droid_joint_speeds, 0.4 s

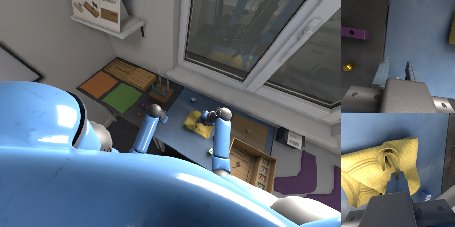R joints -10 5 104 25 -95 -151, 482 -54 68, 12 44 -89, 21 86 46, 5. L joints -4 -12 124 3 -98 -10, 400 185 64, 23 -6 -97, -24 -97 1, 37. Torso joints 657. Base. Camera 92 21 805, 45 16 -88, 33 -94 0

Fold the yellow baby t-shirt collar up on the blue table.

[0.19, -0.09, 0.05, 0.10, -0.02, -0.17, 0.93, 0.00, 0.00, 0.00, 0.00, 0.00, 0.00, 0.61, 0.000, 0.000, 0.000, 0.000]
